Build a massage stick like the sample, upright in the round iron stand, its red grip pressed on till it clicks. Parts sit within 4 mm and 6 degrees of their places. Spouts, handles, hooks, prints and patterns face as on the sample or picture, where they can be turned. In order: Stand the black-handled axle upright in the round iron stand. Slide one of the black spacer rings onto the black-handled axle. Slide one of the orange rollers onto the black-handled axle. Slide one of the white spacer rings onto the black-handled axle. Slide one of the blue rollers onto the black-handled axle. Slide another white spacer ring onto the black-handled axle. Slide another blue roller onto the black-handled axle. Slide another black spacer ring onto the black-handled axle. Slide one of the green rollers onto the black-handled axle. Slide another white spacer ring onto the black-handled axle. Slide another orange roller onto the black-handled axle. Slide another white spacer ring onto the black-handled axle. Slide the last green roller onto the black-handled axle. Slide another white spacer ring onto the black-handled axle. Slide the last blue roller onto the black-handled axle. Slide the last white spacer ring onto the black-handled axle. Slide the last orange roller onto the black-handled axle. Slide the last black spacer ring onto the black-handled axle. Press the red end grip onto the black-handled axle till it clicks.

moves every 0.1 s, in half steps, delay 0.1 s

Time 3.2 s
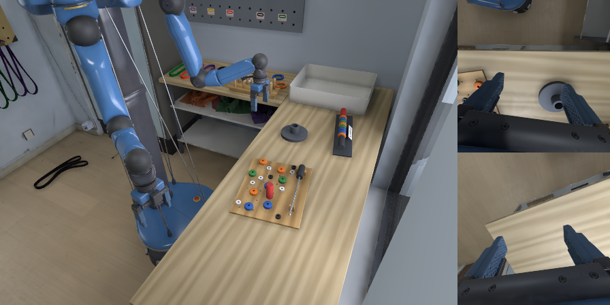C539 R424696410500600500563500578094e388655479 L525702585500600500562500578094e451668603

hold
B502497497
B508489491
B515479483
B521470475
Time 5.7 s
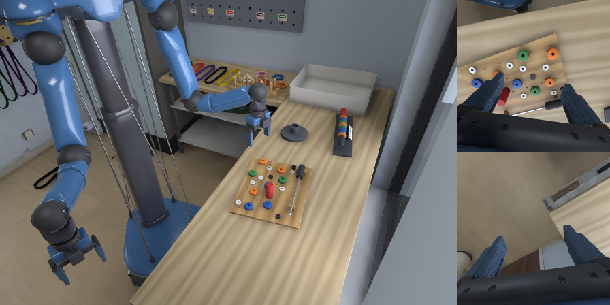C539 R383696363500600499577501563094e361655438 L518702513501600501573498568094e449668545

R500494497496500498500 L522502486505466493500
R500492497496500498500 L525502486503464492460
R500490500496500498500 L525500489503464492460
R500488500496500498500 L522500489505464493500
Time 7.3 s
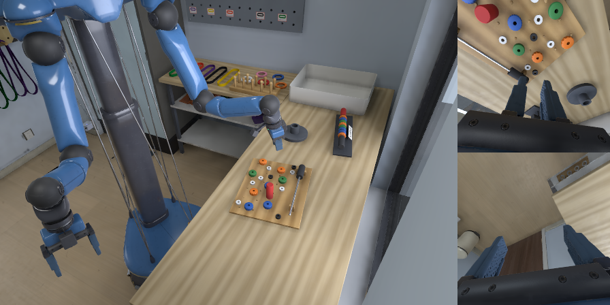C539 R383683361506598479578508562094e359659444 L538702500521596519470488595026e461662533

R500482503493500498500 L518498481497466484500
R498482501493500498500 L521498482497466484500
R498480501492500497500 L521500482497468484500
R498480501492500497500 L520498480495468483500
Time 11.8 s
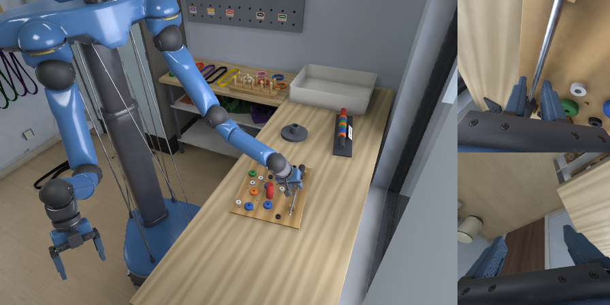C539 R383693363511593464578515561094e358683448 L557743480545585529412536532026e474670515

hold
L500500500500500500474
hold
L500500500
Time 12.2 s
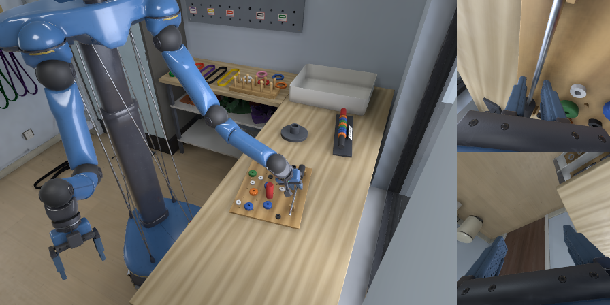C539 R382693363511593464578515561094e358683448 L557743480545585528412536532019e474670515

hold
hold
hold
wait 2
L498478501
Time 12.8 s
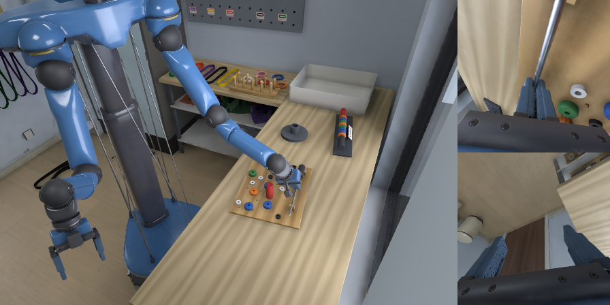C539 R382693363511593464578515561094e358683448 L557743480545585528413536532007e474670515

L501456504
L508442525492494507500
L514440546488486513500
L519454561483482517500
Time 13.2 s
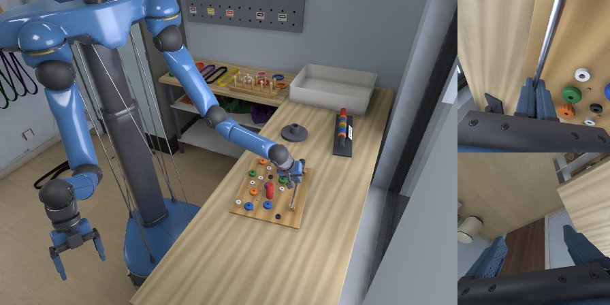C539 R382693363511593464578515561094e358683448 L558732485539588526409533526007e473673520

L520472565480480520500
L518482566477480520500
L518482566476480518500
L517484565475480517500
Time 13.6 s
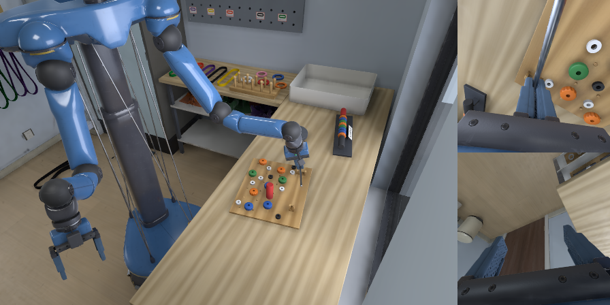C539 R383693363511593464578515561094e358683448 L562728498524596516403522509007e478673526

L514482562473480515500
L514480562472482511500
L517480562471482509500
L514480562471482509500
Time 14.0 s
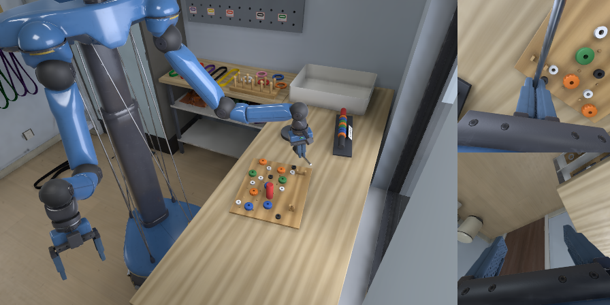C539 R382693363511593464578515561094e358683448 L566724511512599497401512491007e482673536

L516478561470482508500
L517476562470482505500
L517472565469484504500
L516470566467484499500
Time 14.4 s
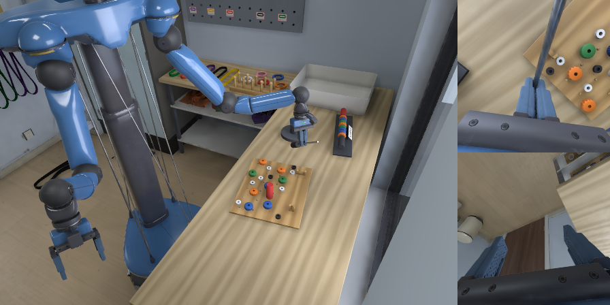C539 R383693363511593464578515561094e358683448 L570719527509595471403501474007e486673550

L514468568468484496500
L514466570469484495500
L514464573468484494500
L512464574468486491500
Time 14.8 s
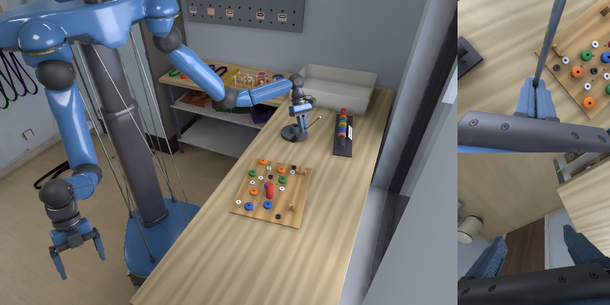C539 R383693363511593464578515561094e358683448 L573711542517585449407496463007e485673562

L509462577470486490500
L507462581470484487500
L503462585471484483500
L497464588473486481500
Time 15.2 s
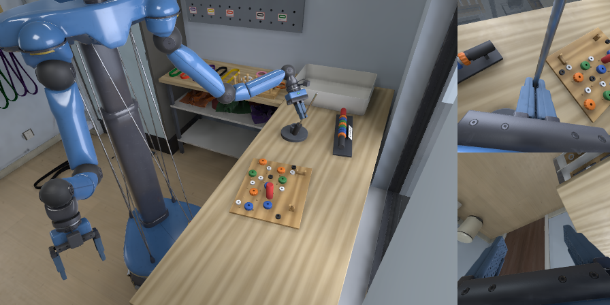C539 R383693363511593464578515561094e358683448 L575704558530570435411495454007e483674570

L496466589473486481500
L491474590474486480500
L487484586479486479500
L487504564484490485500
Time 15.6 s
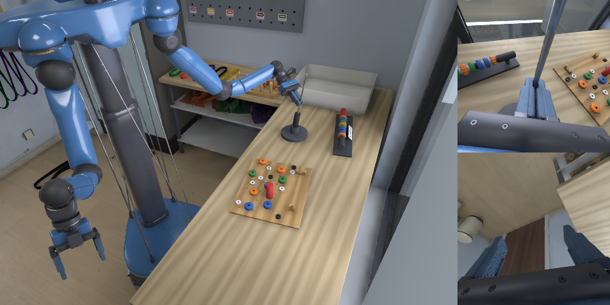C539 R383693363511593464578515561094e358683448 L574698580548548427417499444007e476674582

L490516538491494489500
L496512517
hold
hold
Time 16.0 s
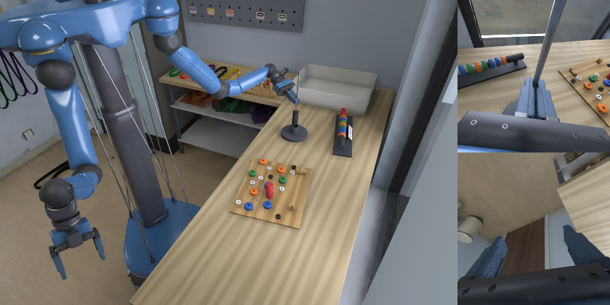C539 R383693363511593464578515561094e358683448 L572700585553543426418501442007e475675584

hold
hold
hold
L500504497
L500510494
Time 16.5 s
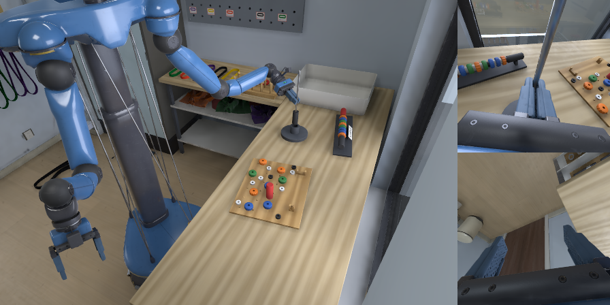C539 R383693363511593464578515561094e358683448 L573700585552543426418501442007e475675584

L500512494
L500512497
L500514500
L498516501
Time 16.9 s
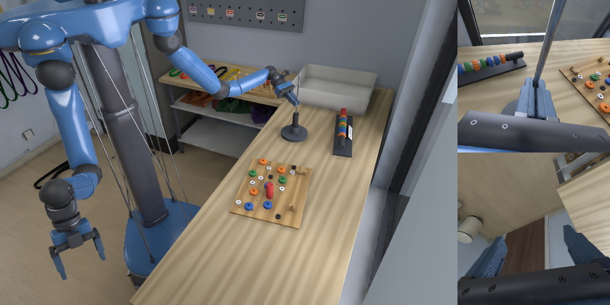C539 R383693363511593464578515561094e358683448 L573704584552543426418501442007e475675584

hold
L500502500
hold
hold
hold
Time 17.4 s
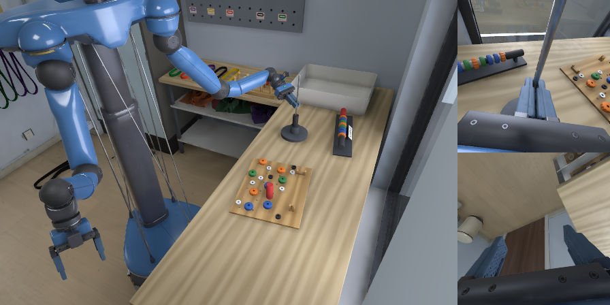C539 R383693363511593464578515561094e358683448 L573705584552543426418501442007e475675584

hold
L498510501497500500500
L498522501
L500528500
L500530500
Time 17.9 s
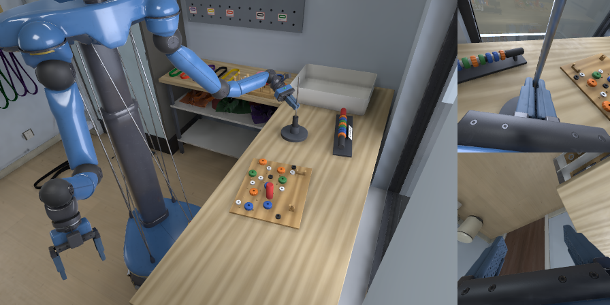C539 R383693363511593464578515561094e358683448 L573709585552542426418500442007e475674585

L499524498
L499514498500500500523
L499506498
hold
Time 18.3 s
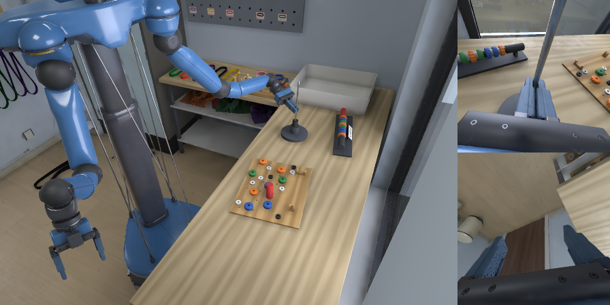C539 R383693363511593464578515561094e358683448 L573713584553542426418500442007e476674585

hold
hold
hold
hold
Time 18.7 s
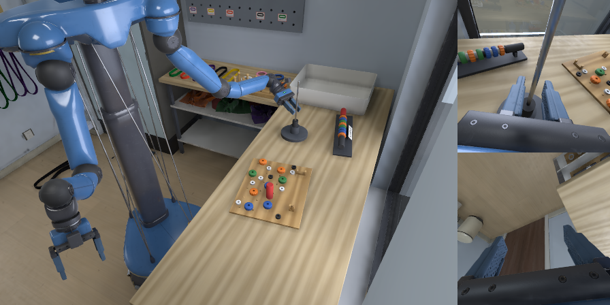C539 R382693363511593464578515561094e358683448 L573713584552542426418500442030e476674585

hold
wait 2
L487490519
L472480535
L453484531
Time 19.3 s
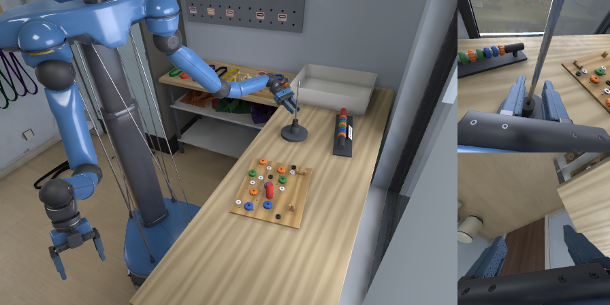C539 R382693363511593464578515561094e358683448 L572713586552542426418500442030e475674585

L441496509500500500503
L453516467
L472536429501500502500
L489546409507502505500
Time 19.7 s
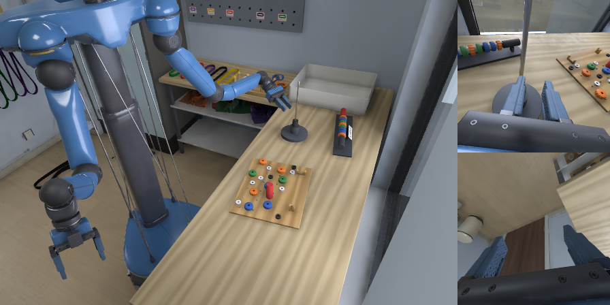C539 R382693363511593464578515561094e358683448 L560713585553543426419500442033e464682579

L499546405511504509500
L503542407514504509500
L506538407515504511500
L508532406516504512500
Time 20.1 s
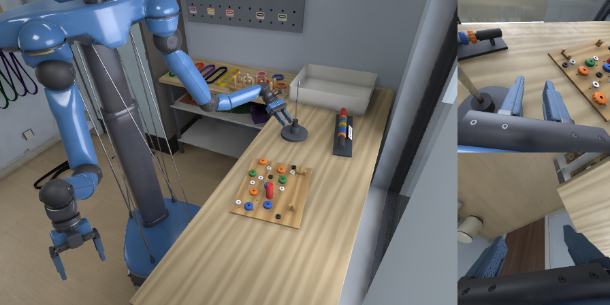C539 R383693363511593464578515561094e358683448 L560722566549551429417500444033e461685571

L509528404518504511500
L508524403516504510500
L505520403516504510500
L502516402514504509500
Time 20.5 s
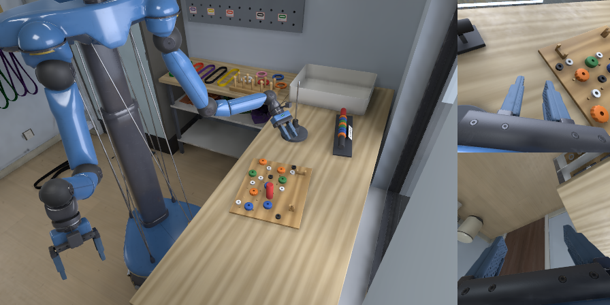C539 R382693363511593464578515561094e358683448 L562729545542563435416500446033e460687563

L499514402511502506500
L496516405
L494520412
L494528439
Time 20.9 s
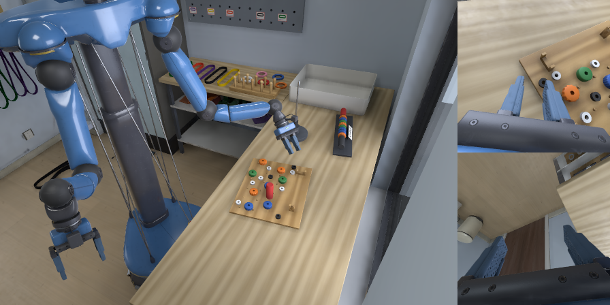C539 R382693363511593464578515561094e358683448 L561733521537571440415501448033e460687554

L495530470
L498520491
hold
hold
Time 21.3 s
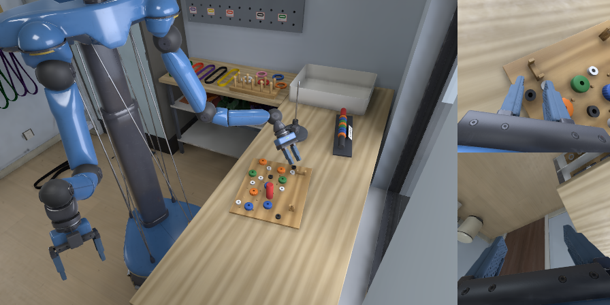C539 R383693363511593464578515561094e358683448 L561738514537571440415501448033e459687553

hold
hold
hold
L500514500
L502528499
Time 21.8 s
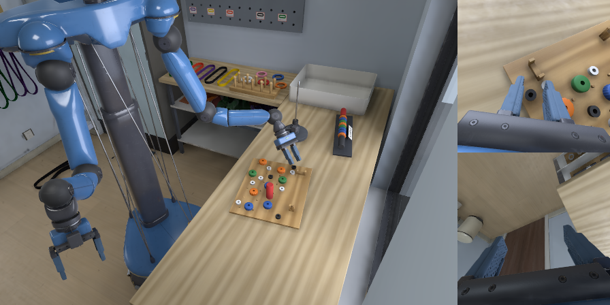C539 R382693363511593464578515561094e358683448 L561738514537570440415501448033e459687553

L502528499
L500524500
L498518501
L500510500
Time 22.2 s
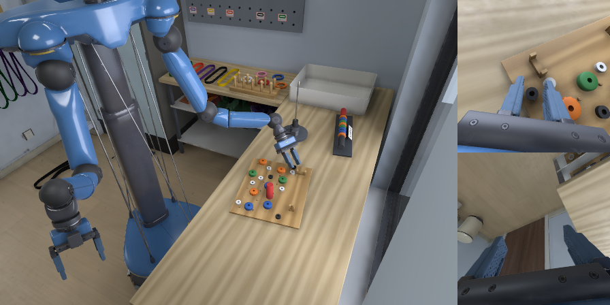C539 R383693363511593464578515561094e358683448 L561744514537570440415500448033e461687553

hold
hold
L498500501501500502467
hold
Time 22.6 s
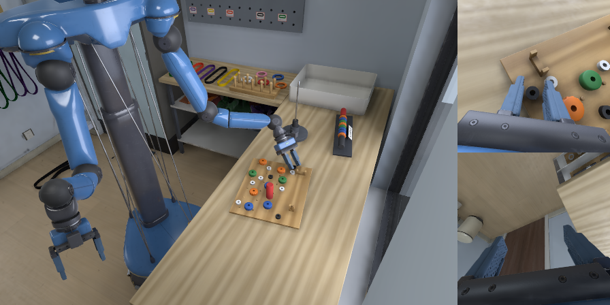C539 R382693363511593464578515561094e358683448 L561746514537571440415500448033e461687553

hold
hold
hold
hold
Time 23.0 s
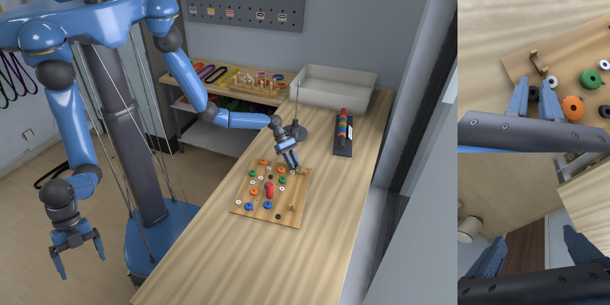C539 R382693363511593464578515561094e358683448 L561746514537571440415500448021e461687553

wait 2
L500474500
L500444503
L499420511500498500500
L499404520499494498500
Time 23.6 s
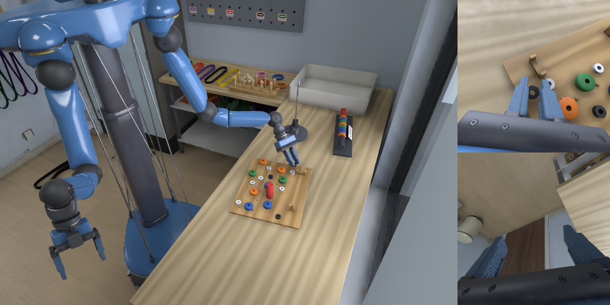C539 R383693363511593464578515561094e358683448 L561738515537571440415500448021e459687554

L496402532500492500500
L494404542498490501500
L495406552498488501500
L496410559500488500500
